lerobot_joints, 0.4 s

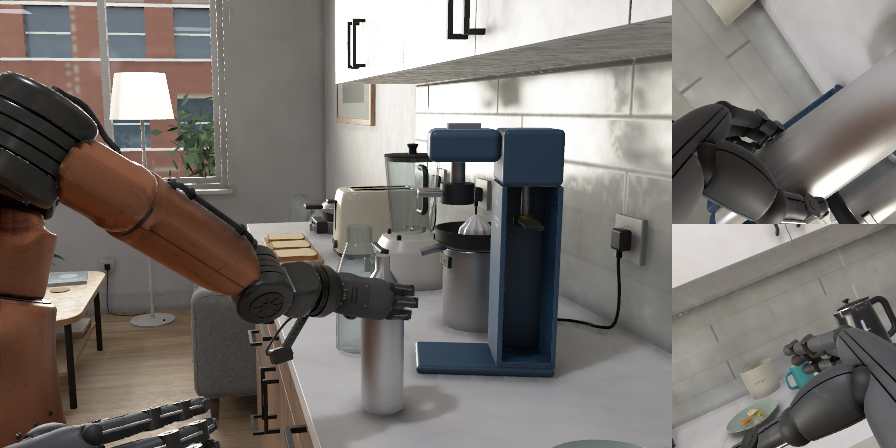R joints 6 60 -11 105 -70 -84 79, 512 -26 197, -5 99 -9, 94 8 32, 81, tips 13 -10 103, 18 89 104, 3 90 105, -11 90 102. L joints -36 89 -73 121 58 -25 -47, 417 455 147, -28 91 -31, -95 -30 0, 53, tips 13 -7 105, 18 -72 105, 3 -73 105, -11 -71 102. Torso joints 265. Camera 884 -327 417, -56 81 -17, 82 57 -1
{"right_j1.pos": 5.7, "right_j2.pos": 60.2, "right_j3.pos": -11.1, "right_j4.pos": 105.2, "right_j5.pos": -70.1, "right_j6.pos": -83.8, "right_j7.pos": 78.5, "right_grip.pos": 100, "right_thumb_x.pos": 12.5, "right_thumb_y.pos": -10.3, "right_thumb_z.pos": 103.3, "right_index_x.pos": 17.8, "right_index_y.pos": 89.0, "right_index_z.pos": 104.3, "right_middle_x.pos": 3.3, "right_middle_y.pos": 89.6, "right_middle_z.pos": 105.3, "right_ring_x.pos": -10.6, "right_ring_y.pos": 89.9, "right_ring_z.pos": 102.2, "left_j1.pos": -36.1, "left_j2.pos": 89.1, "left_j3.pos": -73.2, "left_j4.pos": 120.7, "left_j5.pos": 57.5, "left_j6.pos": -25.2, "left_j7.pos": -47.0, "left_grip.pos": 66, "left_thumb_x.pos": 12.7, "left_thumb_y.pos": -6.9, "left_thumb_z.pos": 104.7, "left_index_x.pos": 17.9, "left_index_y.pos": -72.1, "left_index_z.pos": 105.5, "left_middle_x.pos": 3.2, "left_middle_y.pos": -72.6, "left_middle_z.pos": 105.3, "left_ring_x.pos": -10.7, "left_ring_y.pos": -71.1, "left_ring_z.pos": 102.1, "t1.pos": 265.4}

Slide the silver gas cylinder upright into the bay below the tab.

{"right_j1.pos": 5.7, "right_j2.pos": 60.1, "right_j3.pos": -11.2, "right_j4.pos": 105.4, "right_j5.pos": -70.2, "right_j6.pos": -83.9, "right_j7.pos": 78.5, "right_grip.pos": 100, "right_thumb_x.pos": 12.5, "right_thumb_y.pos": -10.3, "right_thumb_z.pos": 103.3, "right_index_x.pos": 17.8, "right_index_y.pos": 89.0, "right_index_z.pos": 104.3, "right_middle_x.pos": 3.3, "right_middle_y.pos": 89.6, "right_middle_z.pos": 105.3, "right_ring_x.pos": -10.6, "right_ring_y.pos": 89.9, "right_ring_z.pos": 102.2, "left_j1.pos": -37.0, "left_j2.pos": 87.0, "left_j3.pos": -74.8, "left_j4.pos": 121.5, "left_j5.pos": 55.9, "left_j6.pos": -24.6, "left_j7.pos": -47.7, "left_grip.pos": 47, "left_thumb_x.pos": 15.7, "left_thumb_y.pos": -48.1, "left_thumb_z.pos": 93.1, "left_index_x.pos": 17.0, "left_index_y.pos": -48.9, "left_index_z.pos": 102.0, "left_middle_x.pos": 4.1, "left_middle_y.pos": -58.6, "left_middle_z.pos": 102.3, "left_ring_x.pos": -9.8, "left_ring_y.pos": -65.2, "left_ring_z.pos": 101.4, "t1.pos": 265.4}
